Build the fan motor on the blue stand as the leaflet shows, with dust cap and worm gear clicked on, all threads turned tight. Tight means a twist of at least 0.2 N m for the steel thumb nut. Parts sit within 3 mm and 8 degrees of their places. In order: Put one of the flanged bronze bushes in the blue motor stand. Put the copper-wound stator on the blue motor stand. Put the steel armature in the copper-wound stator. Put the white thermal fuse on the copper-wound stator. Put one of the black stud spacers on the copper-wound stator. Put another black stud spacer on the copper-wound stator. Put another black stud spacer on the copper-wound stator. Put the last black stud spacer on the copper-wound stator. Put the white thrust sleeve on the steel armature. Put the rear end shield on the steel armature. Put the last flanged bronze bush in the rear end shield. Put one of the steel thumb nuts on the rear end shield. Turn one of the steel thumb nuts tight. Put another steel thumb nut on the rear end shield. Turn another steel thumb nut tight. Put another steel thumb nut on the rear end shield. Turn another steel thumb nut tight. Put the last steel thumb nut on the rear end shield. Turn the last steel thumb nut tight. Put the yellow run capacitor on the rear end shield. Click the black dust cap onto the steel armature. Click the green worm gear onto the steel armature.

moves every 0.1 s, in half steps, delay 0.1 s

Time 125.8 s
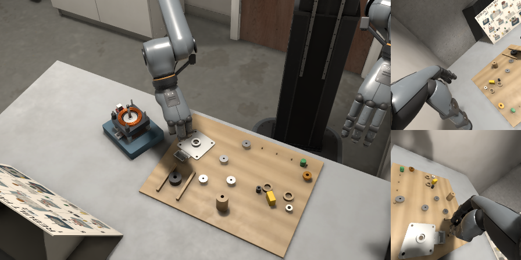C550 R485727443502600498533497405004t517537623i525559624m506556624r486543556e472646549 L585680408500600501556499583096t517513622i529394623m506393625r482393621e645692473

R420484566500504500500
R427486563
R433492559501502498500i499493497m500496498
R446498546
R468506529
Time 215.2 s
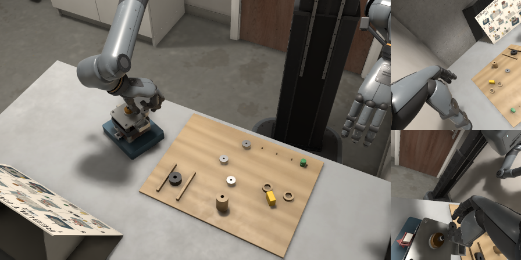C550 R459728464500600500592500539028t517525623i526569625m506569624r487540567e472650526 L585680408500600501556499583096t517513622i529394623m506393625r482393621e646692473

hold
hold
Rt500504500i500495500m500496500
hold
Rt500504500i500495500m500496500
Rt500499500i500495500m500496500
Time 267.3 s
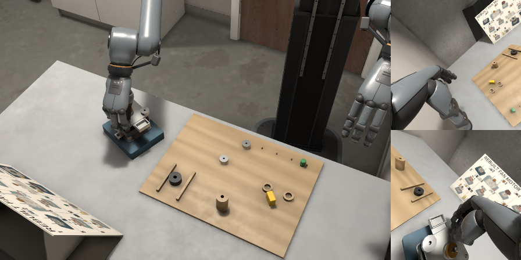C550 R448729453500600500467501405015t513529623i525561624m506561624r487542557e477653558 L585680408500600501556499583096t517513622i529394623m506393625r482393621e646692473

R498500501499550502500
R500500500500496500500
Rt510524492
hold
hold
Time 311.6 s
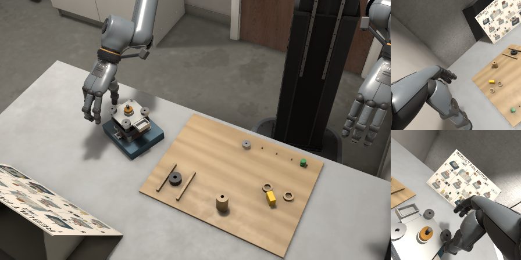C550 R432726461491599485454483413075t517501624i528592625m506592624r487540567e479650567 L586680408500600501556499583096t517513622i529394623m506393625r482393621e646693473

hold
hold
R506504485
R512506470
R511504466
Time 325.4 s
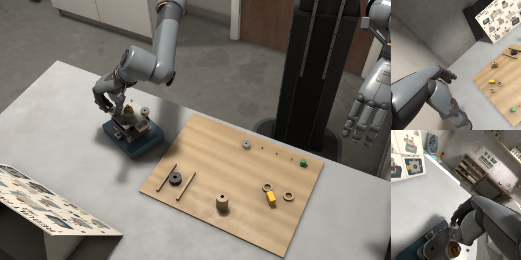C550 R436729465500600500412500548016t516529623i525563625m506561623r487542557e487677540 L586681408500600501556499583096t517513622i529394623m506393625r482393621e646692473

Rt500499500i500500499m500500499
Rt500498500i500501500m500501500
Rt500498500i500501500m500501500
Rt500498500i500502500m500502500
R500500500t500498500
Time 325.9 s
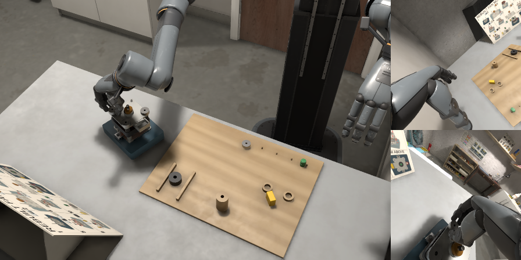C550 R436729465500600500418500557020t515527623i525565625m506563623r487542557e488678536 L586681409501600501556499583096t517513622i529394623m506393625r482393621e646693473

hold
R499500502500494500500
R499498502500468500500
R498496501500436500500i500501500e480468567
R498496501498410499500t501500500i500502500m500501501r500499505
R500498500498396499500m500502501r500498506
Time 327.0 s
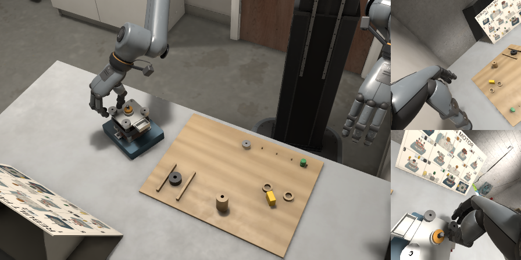C550 R436729465499600502419501441026t516525623i525568625m506567624r487540565e480656563 L586681409500600501556499583096t517513622i529394623m506393625r482393621e646692473

R499500498498448499500t500504500i499495500m500495500
R498500499498474499500t500502500m500498500
Rt500508498i500498499m500498498r500500499
Rt501517495i500494498m500494497r500500497
R498500499t502525491i499490496m500490495
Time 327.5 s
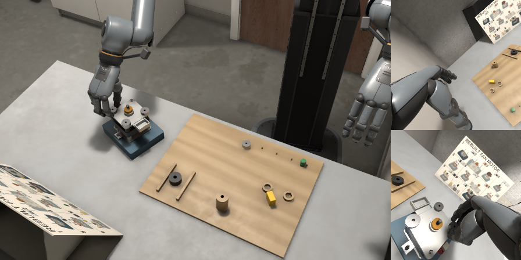C550 R436729465500600501453501412020t517527624i525563625m506562625r487540566e475641562 L586681409500600501556499583096t517513622i529394623m506393625r482393621e646693473

Rt502525491i499489496r500500497
Rt503524492i499488496m500490496r500500497
R497498497500506500500r500500497
R499500498500534500500r500500497
R498500499499566502500r500500497
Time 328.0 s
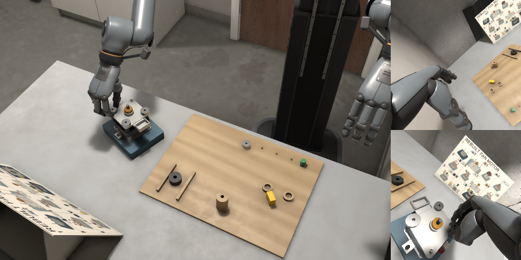C550 R436729466500600501451501413016t516529623i525562624m506561623r487540561e475642563 L586680409500600501556499583096t517513622i529394623m506393625r482393621e646693473

R498500499499592502500e534598497
R498500499499606502500
R498500499499610502500r500501499
R500500500499612502500e518578424
R500500500500612500500
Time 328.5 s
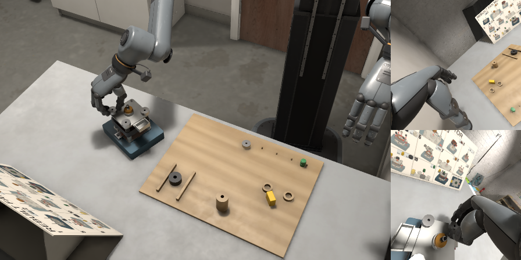C550 R436729465500600500403500476016t516529623i525562624m506561624r487540558e483665558 L586681409500600501556499583096t517513622i529394623m506393625r482393621e646692473

R500500500502606501500r500501499
R502500501502582501500
R502500501502554501500t503519494i499491497m500493497
R502500501502526501500t501506499i500497499m500497499
Rt500499500i500501500m500500499r500499501
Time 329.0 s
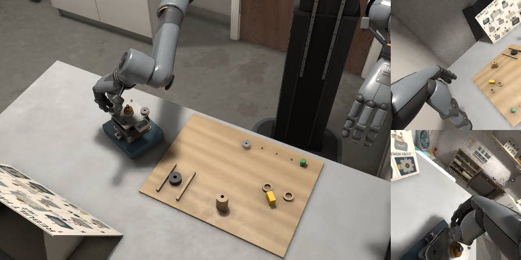C550 R436729465500600500416500554016t516529623i525563624m506561624r487542557e488678537 L586681408501600501556499583096t517513622i529394623m506393625r482393621e646693473

Rt500498500i500501500m500501500
Rt500498500i500501500m500501500
Rt500498500i500502500m500502500
Rt500498500i500502500m500502500
hold
R500500500498496499500m500503500r500500503
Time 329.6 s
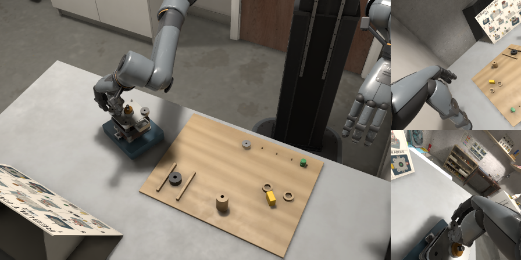C550 R436729465500600501418499557023t516525624i525566624m506564624r487541558e488679536 L586681409500600501556499583096t517513622i529394623m506393625r482393621e646693473

R500498500498468499500t501500500i500501500r500499505e488482536
R498496499500434500500r500499506
R499496502500408500500m500501501r500500505
R499498502500396500500e480440596
R500498500500392500500r500500502
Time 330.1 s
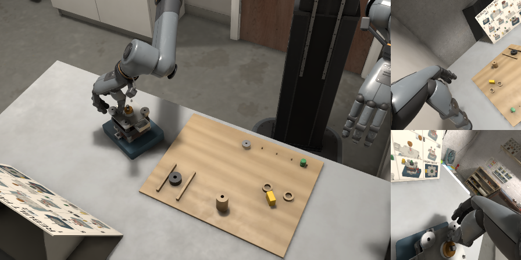C550 R436729465500600501400500508026t517525623i525567624m506567624r487540565e485673548 L586681409500600501556499583096t517513622i529394623m506393625r482393621e646692473

R501498498499388498500r500500501
R499498498499388498500r500500501e477410556
R499496498498392499500t500503500i500498500m500497500
R499496498498418499500t500505500i500496500m500494500
R497498497498448499500t500505500i500496500
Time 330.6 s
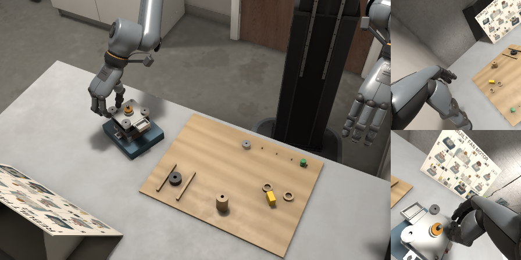C550 R436729465500600501439501421023t517526624i525566625m506566625r487540567e478651565 L586681409500600501556499583096t517513622i529394623m506393625r482393621e646693473

R497500497498474499500t500499500i500495500m500496500
Rt500505499i500499500m500498499
Rt501515496i500495498m500495497r500500498
Rt502525492i499492497m500491495r500500497
Rt502526491i499490497m500491496r500500497
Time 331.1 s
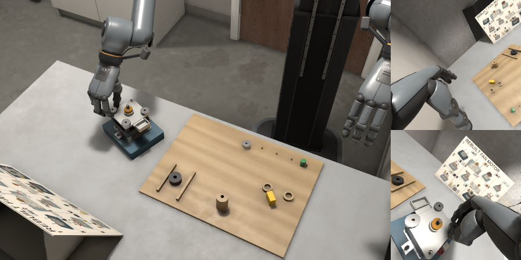C550 R436729465500600501453500412017t517528624i525562624m506560624r487540566e475642563 L586681409500600501556499583096t517513622i529394623m506393625r482393621e646693473

Rm500490496r500500497
R499498496500506500500r500500497
R499500498500534500500i499489496r500500497
R499500498500566500500r500500497e530582512
R498500499500592500500
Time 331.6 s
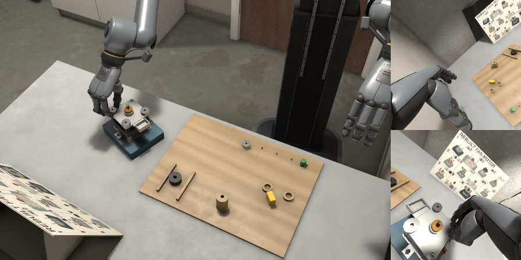C550 R436729465500600501445501417016t516529623i525562624m506560624r487540561e477646564 L586680409500600501556499583096t517513622i529394623m506393625r482393621e646693473

R498500499499606502500t505524492r500501497
R498500499499612502500e524588442
R500500500499614502500
R500500500501614502500t506525492i499490497r500501499
R500500500502610501500e518556395
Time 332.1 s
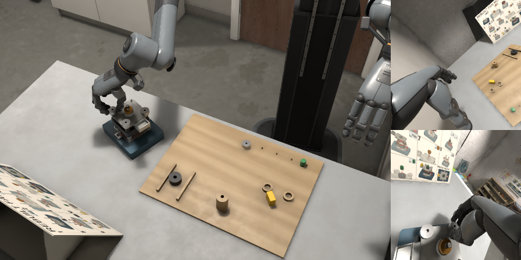C550 R436729465500600499400500506016t514529623i525562624m506561624r487541557e484670554 L586681409501600501556499583096t517513622i529394623m506393625r482393621e646693473

R502500499502584501500
R500500500500470500500
Rt509524492i499492497m500486494r500501500
hold
Rt500522492i499490496
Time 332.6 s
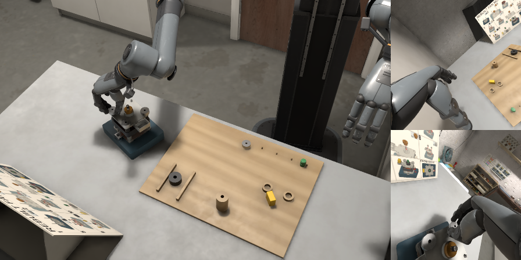C550 R436729465500600499402500522015t521531623i525562624m506562624r486543557e486675547 L586680409500600501556499583096t517513622i529394623m506393625r482393621e646693473

R500500500
R502500501500506500500t500528488i499488495m500486493
R501500502500520500500t500523492i499490497m500488495r500500499
R501500502500534500500t499520493i499491497
R499500502502540501500t500523492i499490497m500486494
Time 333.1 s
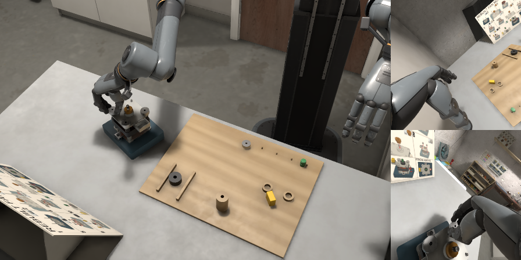C550 R436729465500600499404500528014t520531623i525561624m506562625r486543557e486676545 L586681408500600501556499583096t517513622i529394623m506393625r482393621e646693473

R501500502502534501500t501526490i499489496m500484493
R503500503500518500500t504529488i499488496m500482492
Rm500482491
R503500505500502500500m500481491
hold
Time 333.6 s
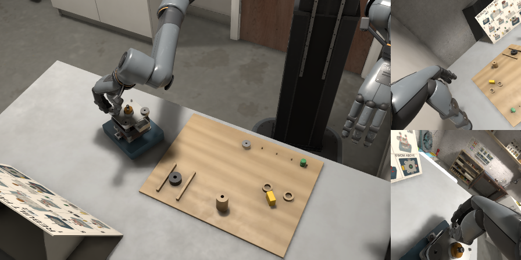C550 R436729464500600499413500549014t516531623i525560624m506563625r486543556e488679539 L585681408501600501556499583096t517513622i529394623m506393625r482393621e646693473

R502498501500500500500
hold
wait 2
R502498501500500500500
hold
hold
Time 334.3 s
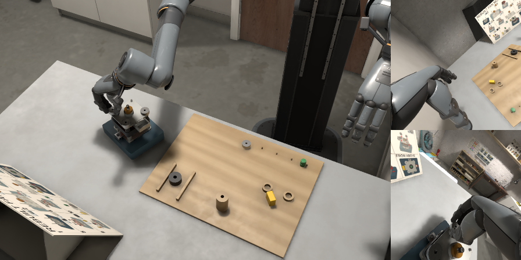C550 R435729464500600500412500548014t516531623i525560624m506563625r486543556e488679538 L585681409501600501556499583096t517513622i529394623m506393625r482393621e646693473

hold
Rt505524491i499491497m500484493
Rt502509498i500497499m500494498
Rt500499500i500501500m500501500
Rt500499500i500501500
Rt500499500i500501500m500501500
Rt500498500i500502500m500501500
R500500500t500496500i500504500m500504500
Rm500504499
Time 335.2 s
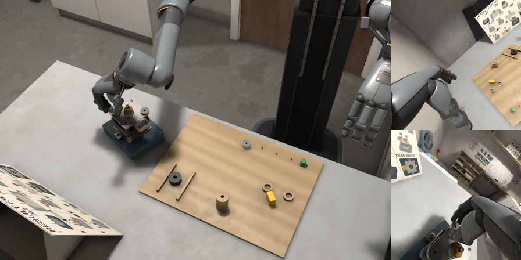C550 R436729464500600500412500548020t515528624i525563624m506566626r486543556e488679538 L586681409500600501556499583096t517513622i529394623m506393625r482393621e646693473

Rm500502500r500499502
Rt501500500i500501500m500500499r500499505
Ri500501500m500499500r500499505
R501502504502502501500t501501500i500501500r500499505
R504502507502498501500i500501500m500499500r500499505
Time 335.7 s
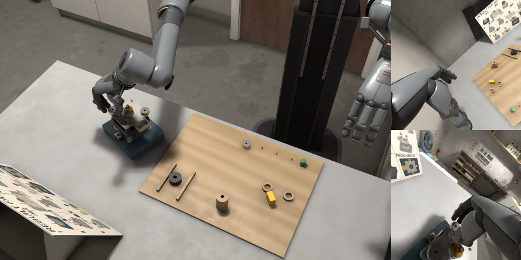C550 R436729464500600500413500549026t516525624i525566624m506569625r487542561e488679538 L586681409500600501556499583096t517513622i529394623m506393625r482393621e646693473

R503500505502472501500r500499505
R499498502500440500500i500501500
R499498502500414500500
R499498502500402500500e480440590
R500498500499398498500
